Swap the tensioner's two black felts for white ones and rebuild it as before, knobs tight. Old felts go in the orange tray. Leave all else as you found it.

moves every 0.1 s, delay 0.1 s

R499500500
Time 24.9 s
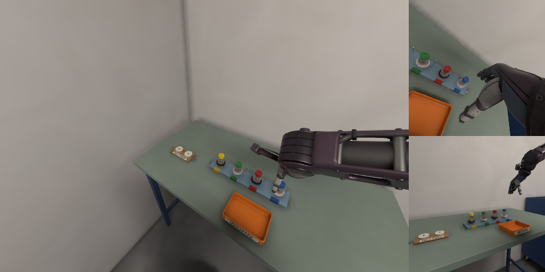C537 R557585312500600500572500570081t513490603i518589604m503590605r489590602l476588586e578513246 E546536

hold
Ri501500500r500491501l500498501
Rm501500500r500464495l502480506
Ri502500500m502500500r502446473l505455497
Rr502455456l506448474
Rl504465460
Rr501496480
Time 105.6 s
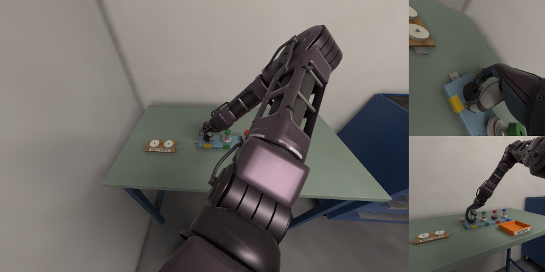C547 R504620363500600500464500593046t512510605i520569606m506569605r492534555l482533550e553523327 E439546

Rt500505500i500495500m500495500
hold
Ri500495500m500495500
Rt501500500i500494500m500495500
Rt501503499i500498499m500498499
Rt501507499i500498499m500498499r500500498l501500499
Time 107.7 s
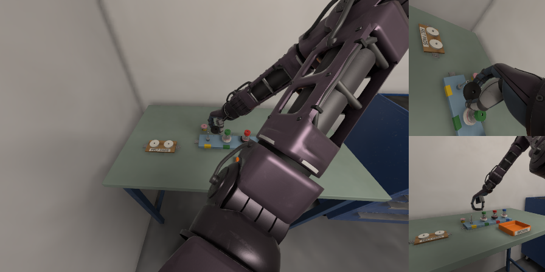C547 R515601355499600500438499579038t512513605i520564605m505564606r492535550l482534545e560505307 E439546

R524500479500481499500
R525500480500480499500
R525500480500480500500
R525500480499480500500
R524500480499481499500
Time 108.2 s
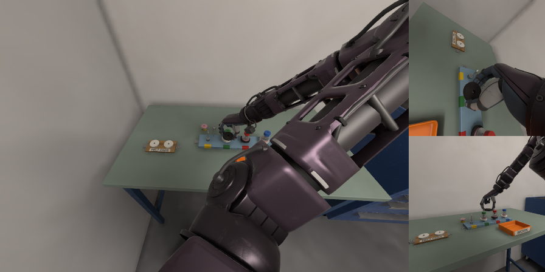C547 R527601345499600501416499555038t512513605i520564605m505564606r492535550l482534545e570507296 E439546

R524500480500480499500
R524500480500480499500
R525501479500483500500
R526502479499487500500e492490499
R525506479499492500500t499506499m501497499r500501499e487486506
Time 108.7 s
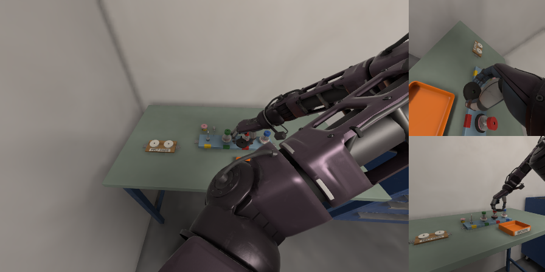C547 R539601336499600500404499528038t512513605i520564605m505564606r492535550l482534545e573508289 E439546

R523512482e493494505
R520521484500499499500
R517528486
R513530489
R507528493
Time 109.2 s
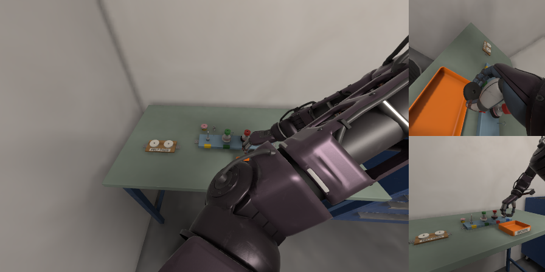C547 R549611328499600500403499525038t511513605i520564605m506564605r492535549l482534545e575511290 E439546

R503519496
R500509498
Rt501507499
hold
hold
hold
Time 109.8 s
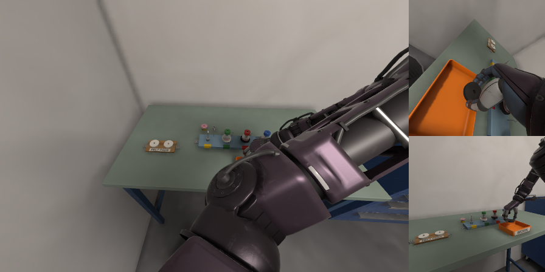C547 R550616327500600500403500525038t511514604i520564605m506564605r492535549l482534545e577515291 E439546

hold
R496506499
R495513498t502506499m499496499
R495520498
R497523499
R498519499
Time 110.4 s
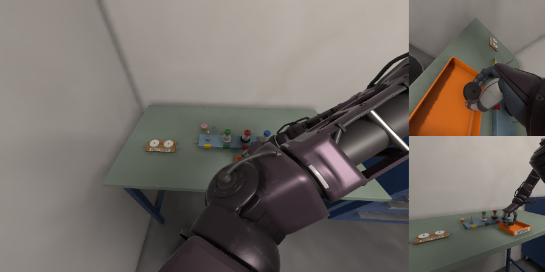C547 R549623327500600500403500525038t513513604i520564605m505564605r492535549l482534545e580520293 E439546

R498513499
R498506499
hold
hold
Rt500505500i500498500m500498500
Rt500502500i500499500m500499500
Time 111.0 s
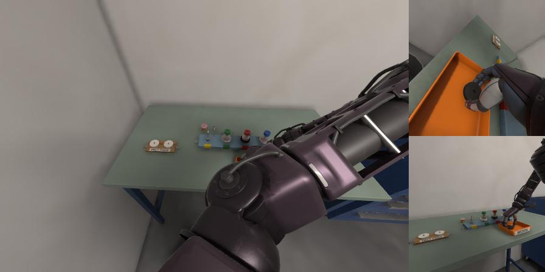C547 R549626327500600500403500525038t513513604i519564605m505563605r492535549l482534545e581523294 E439546

Rt500499500i500501500m500501500
Rt500497500i500504500m500504500
Rt500497500
hold
hold
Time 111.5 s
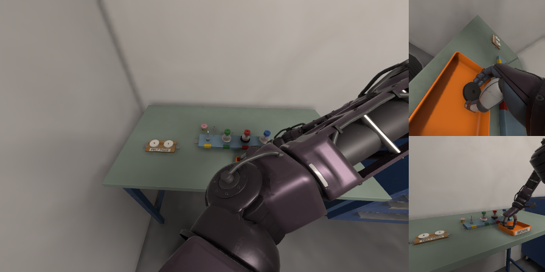C547 R549626327500600500403500525044t512510604i519567605m505567605r492535549l482534545e581523294 E439546

Rt500498500i500502500
R499500500m500501500
R499496500i500502500
R499490500
R499481500t500501500m500502500r500500501l500500501
R497475500r500498503
R488475502m500501500
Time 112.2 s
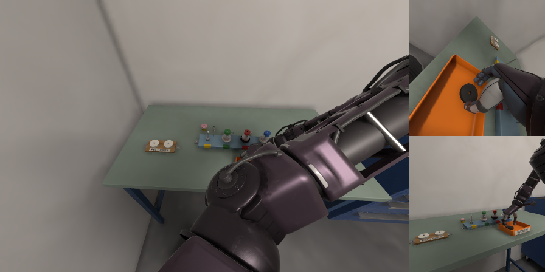C547 R549620327500600500403500525047t512509604i519569605m505568605r492535550l482534546e578518293 E439546

R477480506500501500500r500499503l500500501
R461488511l500500501
R449494514500502500500r500500502l500500501
R441498516r500500502l500500501
R440499516l500500501
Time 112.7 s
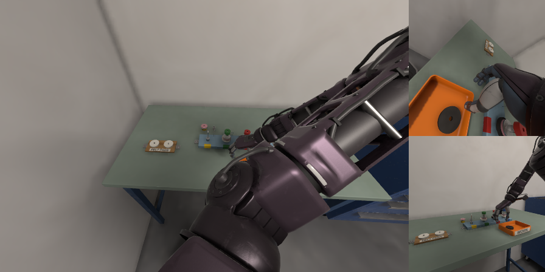C547 R531615332500600500404500527047t512510604i519569605m505569605r492534554l482534547e572514300 E439546

R439500517501501501500l501499503
R439500517501502501500r500500501
R439500517l500500501
R439499516500502500500l500500501
R440499517
